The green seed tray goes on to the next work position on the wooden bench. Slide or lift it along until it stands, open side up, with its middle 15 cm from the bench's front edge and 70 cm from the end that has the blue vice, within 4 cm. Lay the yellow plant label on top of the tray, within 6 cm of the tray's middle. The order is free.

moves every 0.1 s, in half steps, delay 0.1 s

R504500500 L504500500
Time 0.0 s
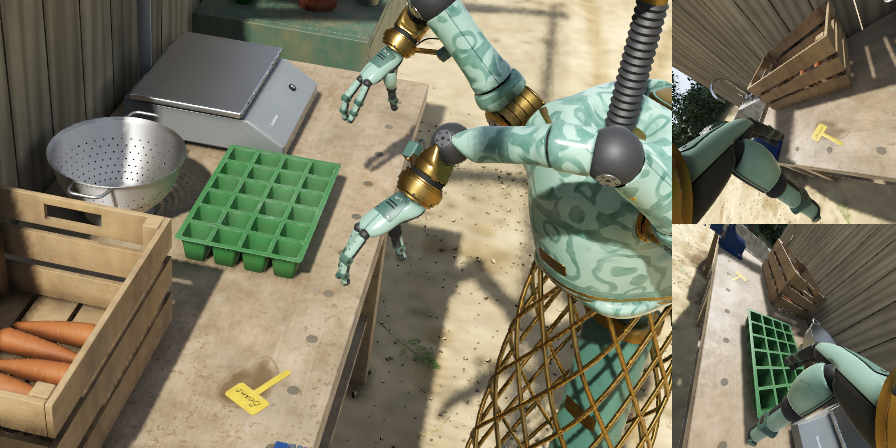C534 R536714662500600500415500447081t513490603i518589604m503590605e553646630 L530707537500600500585500553080t513510603i518411604m503411605e599650522

R491504489500506500500 L513500489
R471510475500516500500 L528500475
R456514460500524500500 L538500460
R445516451500528502500 L547500447
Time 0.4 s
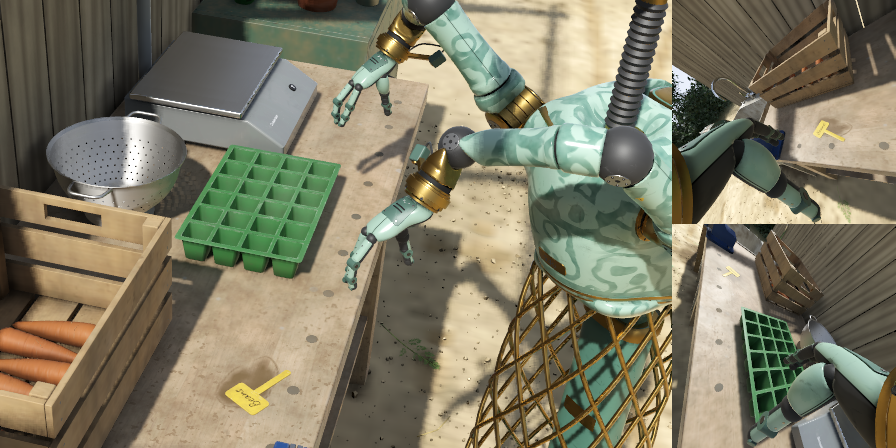C534 R528717656501600500409500459081t513490603i518589604m503590605e551647623 L535707531500600500585500553080t513510603i518411604m503411605e603648518

R438520446500532502500 L551500445
R434524446500534500500 L551500447
R435526450500534500500 L551500449
R437528452500532502500 L551500449
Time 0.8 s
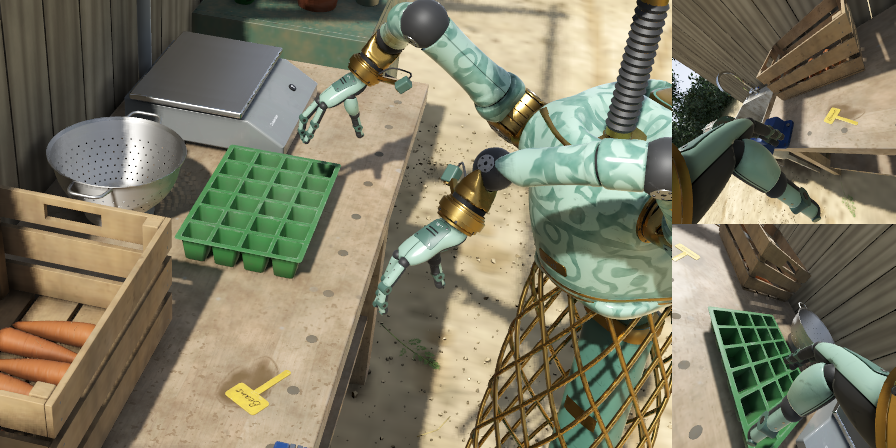C534 R515722645501600500402501480081t513490603i518589604m503590605e548651608 L545707520500600500585500553080t513510603i518411604m503411605e614646508

R441532454500532502500 L551500449
R443534454500532502500 L551500447
R445538457500530504500 L545500451
R450544461500530504500 L538500460
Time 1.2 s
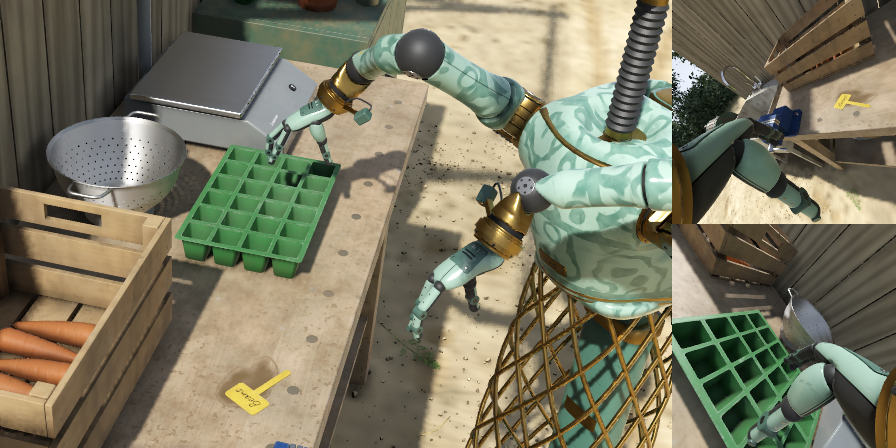C534 R502730635501600500400501504081t513490603i518589604m503590605e546658597 L555707508500600500585500553080t513510603i518411604m503411605e625647500

R461548468498528502500 L526500475
R474550479498524502500
R487538489500516502500 L504500500
R498518498500508500500
